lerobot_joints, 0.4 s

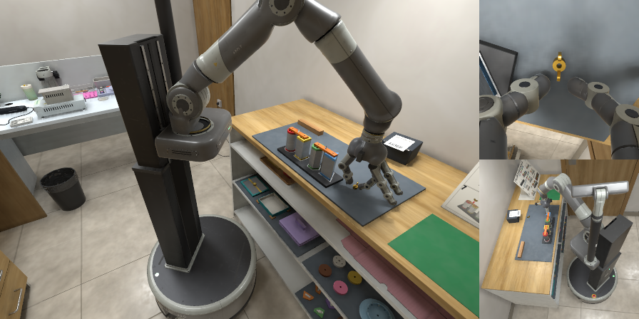R joints -5 42 -5 94 -9 51 15, 646 10 50, 0 0 -100, 85 -52 0, 18, tips 0 -22 176, 30 123 158, 0 19 178, -30 123 158. Torso joints 775. Base. Camera 406 -704 605, -20 79 -58, 97 23 -2
{"j1.pos": -4.8, "j2.pos": 41.9, "j3.pos": -5.1, "j4.pos": 94.5, "j5.pos": -8.8, "j6.pos": 51.4, "j7.pos": 15.4, "grip.pos": 12, "thumb_x.pos": 0.0, "thumb_y.pos": -22.1, "thumb_z.pos": 176.1, "index_x.pos": 30.3, "index_y.pos": 123.2, "index_z.pos": 158.4, "middle_x.pos": 0.0, "middle_y.pos": 19.3, "middle_z.pos": 177.8, "ring_x.pos": -30.3, "ring_y.pos": 123.3, "ring_z.pos": 158.3, "t1.pos": 775.0, "forward.pos": 0.0, "left.pos": 0.0, "turn_left.pos": 0.0}

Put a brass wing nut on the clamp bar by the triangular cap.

{"j1.pos": -4.7, "j2.pos": 43.3, "j3.pos": -4.9, "j4.pos": 94.6, "j5.pos": -8.1, "j6.pos": 49.4, "j7.pos": 15.9, "grip.pos": 12, "thumb_x.pos": 0.0, "thumb_y.pos": -22.3, "thumb_z.pos": 176.0, "index_x.pos": 30.3, "index_y.pos": 124.8, "index_z.pos": 156.7, "middle_x.pos": 0.0, "middle_y.pos": 19.7, "middle_z.pos": 177.9, "ring_x.pos": -30.3, "ring_y.pos": 124.8, "ring_z.pos": 157.6, "t1.pos": 775.1, "forward.pos": 0.0, "left.pos": 0.0, "turn_left.pos": 0.0}
